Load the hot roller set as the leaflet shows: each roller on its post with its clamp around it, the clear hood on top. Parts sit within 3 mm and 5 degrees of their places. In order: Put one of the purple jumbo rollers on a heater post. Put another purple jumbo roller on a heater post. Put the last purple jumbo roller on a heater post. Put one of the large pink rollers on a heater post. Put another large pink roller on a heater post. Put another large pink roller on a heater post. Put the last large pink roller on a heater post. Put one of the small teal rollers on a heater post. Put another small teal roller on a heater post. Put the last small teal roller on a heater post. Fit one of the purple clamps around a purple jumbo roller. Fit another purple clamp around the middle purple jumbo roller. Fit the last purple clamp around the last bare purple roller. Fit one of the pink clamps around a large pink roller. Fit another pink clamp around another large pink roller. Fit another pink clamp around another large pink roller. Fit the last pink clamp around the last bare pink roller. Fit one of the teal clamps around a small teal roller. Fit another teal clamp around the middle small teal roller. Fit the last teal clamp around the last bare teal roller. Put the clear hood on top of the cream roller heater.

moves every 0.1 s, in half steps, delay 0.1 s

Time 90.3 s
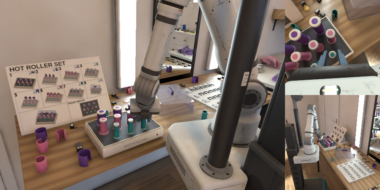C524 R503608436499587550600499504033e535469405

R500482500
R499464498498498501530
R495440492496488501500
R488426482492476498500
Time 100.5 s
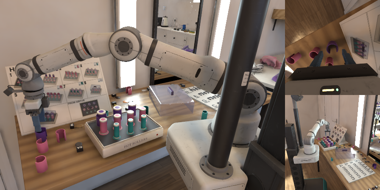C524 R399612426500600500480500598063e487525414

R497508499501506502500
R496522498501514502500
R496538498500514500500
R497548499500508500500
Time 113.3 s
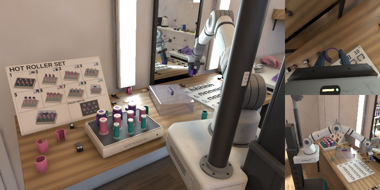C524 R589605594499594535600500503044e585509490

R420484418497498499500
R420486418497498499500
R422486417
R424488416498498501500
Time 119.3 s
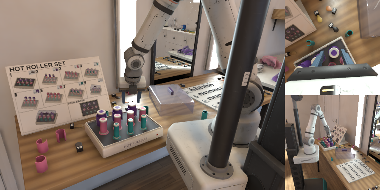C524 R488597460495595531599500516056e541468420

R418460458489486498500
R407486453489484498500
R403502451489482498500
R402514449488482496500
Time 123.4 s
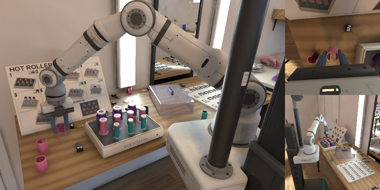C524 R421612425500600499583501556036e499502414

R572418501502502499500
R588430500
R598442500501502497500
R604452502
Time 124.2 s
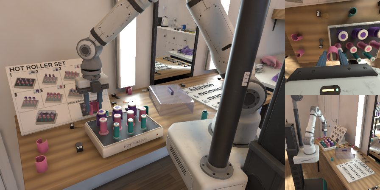C524 R457590425500600500584500554036e527474412

R533514500
R513514501
hold
hold
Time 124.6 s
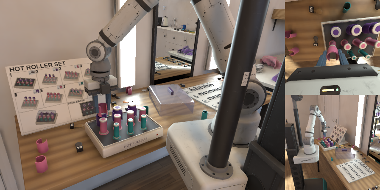C524 R463592425501600500584500554036e531471412

hold
R500512500
R500526500499502498500
R499532498
R499530498
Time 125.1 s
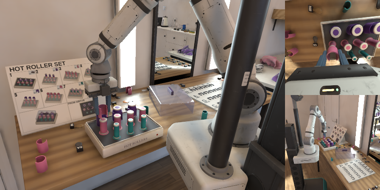C524 R463595425501600499585499553036e529472412

R502538499
R500550500
R500556500
R500552500
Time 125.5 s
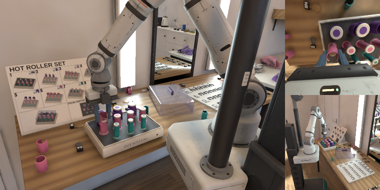C524 R463605425501600499585499553036e522477413

R500540500501500502500
R500528500
R502514499
hold
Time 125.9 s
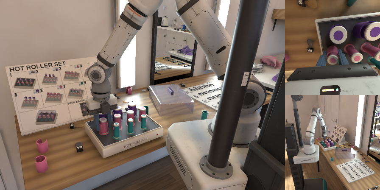C524 R463612425501600500585499553036e519480414

hold
R500502500499500498512
hold
hold
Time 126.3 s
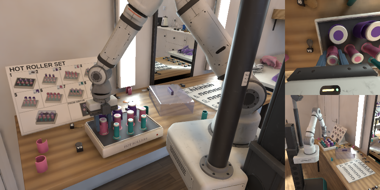C524 R463612425501600500585500553038e518480414

hold
R501496502
R500482500
R500464500500500500507
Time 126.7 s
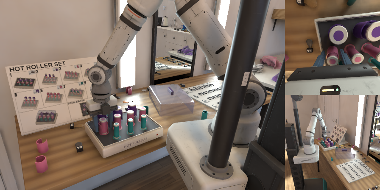C524 R463613425501600499585499553048e518480414

R498436497500494500500
R493418493500486500500
R475418476500476500500
R454432458500466500500
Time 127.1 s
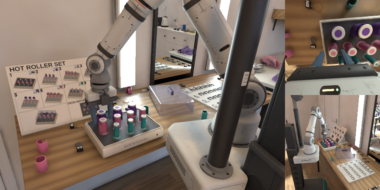C524 R462601424501600499582500557055e525475413

R439462447500462500500
R435490444500462500500
R435510444500462500500
R439520447500462500500
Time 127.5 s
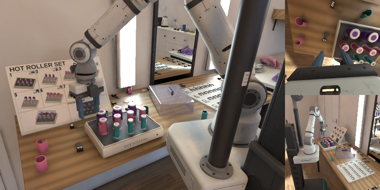C524 R451591414501600500564500576055e523476407

R440524448501462502500
R441526450499462503500
R441528450498462501500
R442530447500462500500
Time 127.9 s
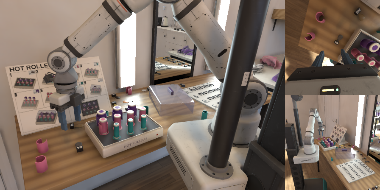C524 R438596403501600500540499591055e513484402

R439534447501462502500
R438538445499464503500
R441540450498468501500
R450542456500472500500
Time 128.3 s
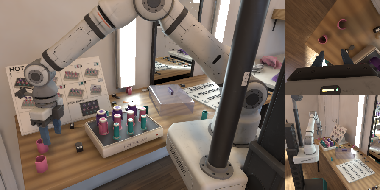C524 R425603392500600500514500599055e503495397

R465540468499480503500
R482532483499488503500
R492516495
hold
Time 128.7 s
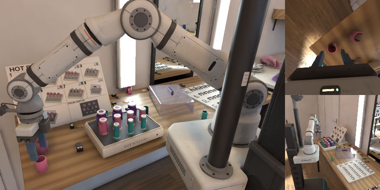C524 R417612385500600500498500600055e496505393

R500500500500500500500
hold
R500502500500498500500
R500508500500492500500
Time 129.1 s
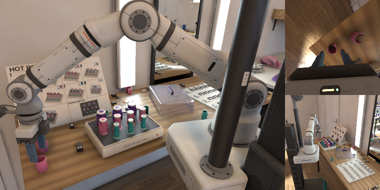C524 R417612385500600500497500600055e496505393

R500514500500484500500
R500518500500478500500
R500520500500478500500
R500532500
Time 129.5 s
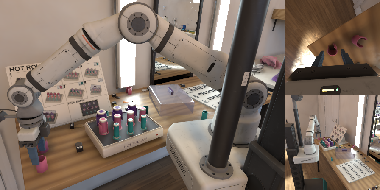C524 R417616385500600500485500599055e495507393

R500544500500496500500
R500538500
R500522500500500500473
hold
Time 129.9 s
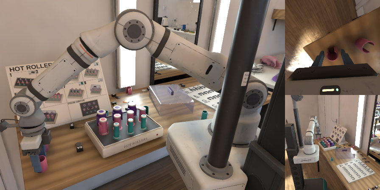C524 R416623385500600500481500598055e493511393

R500504500
hold
hold
hold
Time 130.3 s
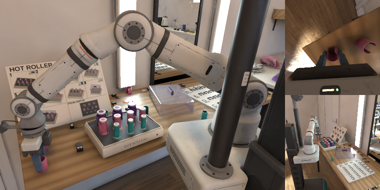C524 R417624385500600500481500598036e492512393

R500496500
R500484500
R503468501500498500490
R515448512500486500500
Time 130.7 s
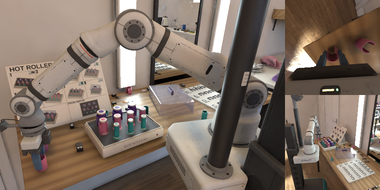C524 R416622385500600500481500598036e493511393

R532436527500472500500
R552436543500458500500
R567442554502448499500
R573448560502440499500
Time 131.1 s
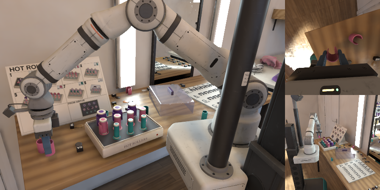C524 R425609391500600500459500591036e500499396

R576452562502436499500
R578456564501432497500
R578458564501430497500
R578460564502430499500
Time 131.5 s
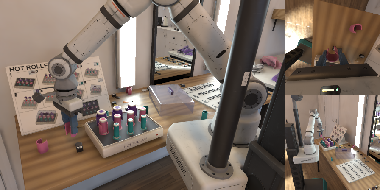C524 R443598406500600500417500556036e516481404

R576460562502430499500
R578460564501430497500
R579462566499432498500
R581470566500436500500
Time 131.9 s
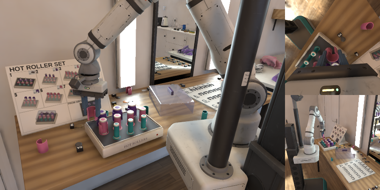C524 R457591418500600499401501514036e526474408

R579478563502442499500
R568496556502452499500
R554512546501464497500
R533524529501476497500
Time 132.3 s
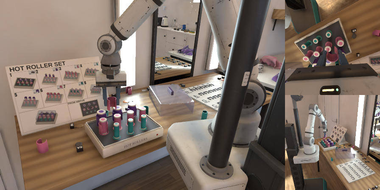C524 R473588430500600499403500475036e539467413

R513524513502484499500
R505518504
hold
hold
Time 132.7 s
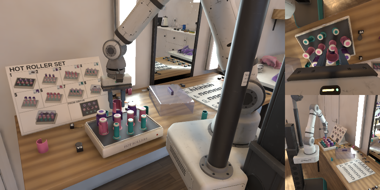C524 R476592433501600500406501466036e539467415

hold
R499512498498498501500
R499524498
R499530498
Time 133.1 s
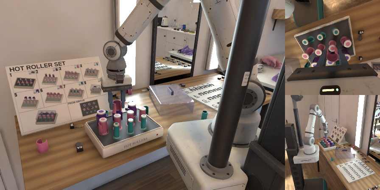C524 R476594433501600499406501465036e538468415

R499530498
R502540499
R500550500
R500556500
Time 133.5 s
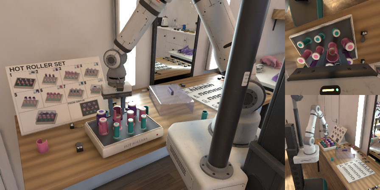C524 R476602433501600499406501465036e533470416

R500552500
R500540500
R500528500
R500514500
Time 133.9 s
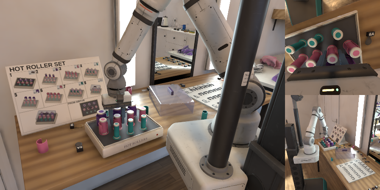C524 R476612433501600499406501465036e526475418

hold
hold
R500502500500500500512
hold
hold
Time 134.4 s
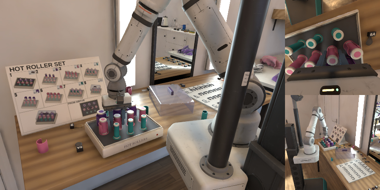C524 R476613433501600499406501465038e525476419

hold
R500490500
R500476500
R500454500500500500507
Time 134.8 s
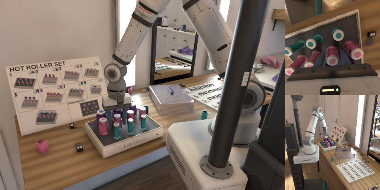C524 R476612433501600499406500465048e526475418

R497430499500504500500
R481418493500508500500
R456420483500514500500
R429442475500518500500
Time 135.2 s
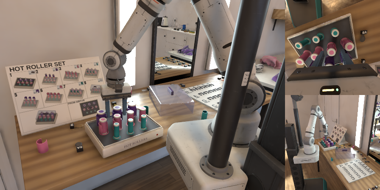C524 R474597432500600499405500469055e534470415

R409470466500520500500
R399498463500522500500
R397516462500524500500
R398524464498526501500
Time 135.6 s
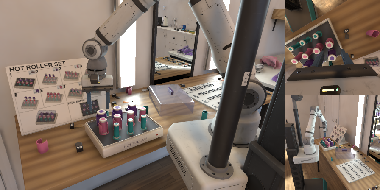C524 R457591426501600500402500482055e527474413

R400530465498526501500
R400532465501524502500
R400534465501524502500
R403536465499522503500
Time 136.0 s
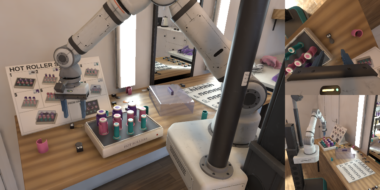C524 R432598418501600500400501503055e507490409

R404540467499522503500
R413540469500518500500
R428540473500514500500
R449538483499510503500
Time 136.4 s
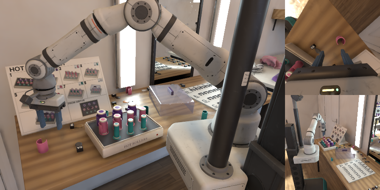C524 R415605411501600500401501516055e497503407

R469532489499506503500
R485522495499504503500
R494510499
hold
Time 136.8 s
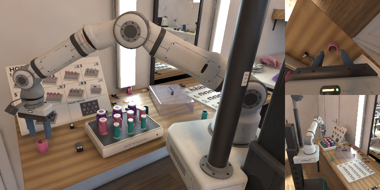C524 R407612409500600500402500522055e491513405

R500500500500500500500
hold
hold
R502514499500502500500
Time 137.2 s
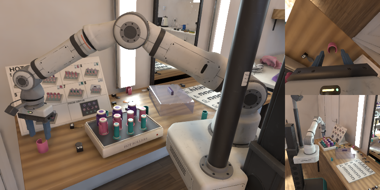C524 R407613409500600500402500522055e491513405

R502530499
R502546499500502500500
R500548500
R500536500
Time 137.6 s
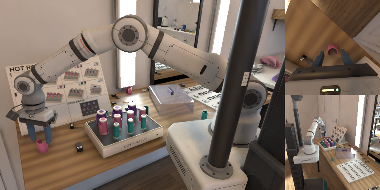C524 R407618409500600500403500523055e490516405

R500522500500500500473
R500508500
hold
hold
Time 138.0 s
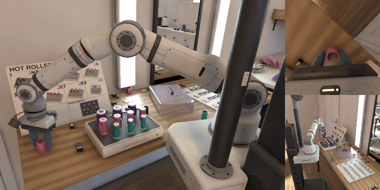C524 R407624409500600500403500524043e488519405

hold
hold
R500498500
R500484500
R502468499500502500500
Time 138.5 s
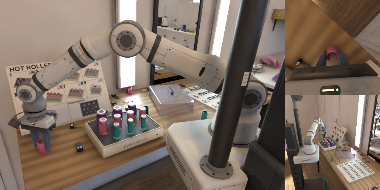C524 R407624409500600500403500524036e488519405

R507444503500514500500
R516426506500530500500
R535416513500546500500
R555420522499556498500
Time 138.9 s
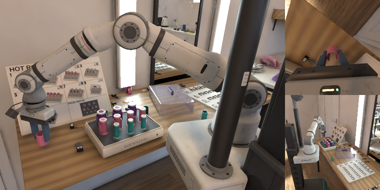C524 R410611410499600500408499538036e494507406

R572432530499564498500
R581448533499568498500
R585462535501570497500
R584472534501570497500
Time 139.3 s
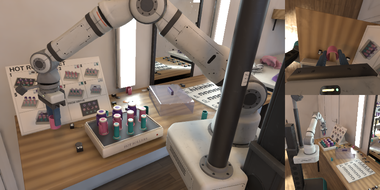C524 R423599415499600500431500572036e504494408

R584480534499570498500
R584484534499570498500
R584486534500570500500
R582486535502570499500
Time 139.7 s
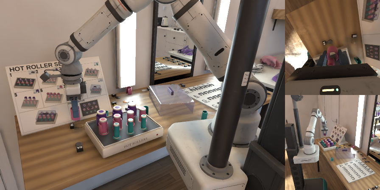C524 R443593423500600500482500598036e519479412

R584486534501570497500
R585486535499570498500
R588486536500570500500
R591486536500570500500
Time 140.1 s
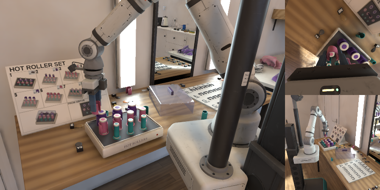C524 R459591429501600500527500596036e529473414

R593488537499566498500
R594494539499562498500
R582500535502552499500
R568506527502538499500
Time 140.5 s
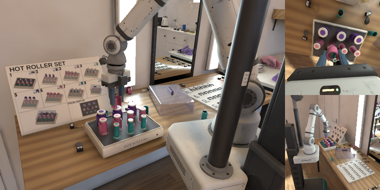C524 R481589438500600499573500568036e545465416

R545514518500526500500
R527518511499516498500
R510514505501508497500
hold
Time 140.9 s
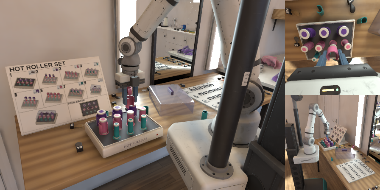C524 R489591441501600499584500555036e547464417

hold
hold
R497512499501498502500
R497524499
